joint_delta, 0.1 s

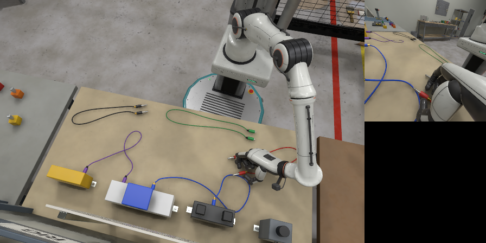R joints -33 58 69 -63 105 152, 632 184 819, 33 -29 -90, -67 -74 -1, 14, tips 24 42 155, 24 92 156, 9 62 105, -14 57 94, -30 55 85. Torso joints 522. Base. Camera 949 29 1875, -40 -16 -90, -35 94 -1

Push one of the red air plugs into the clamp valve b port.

R500504499502495503501t500500500i500499500m500501500r500500500l500500501 B500500500
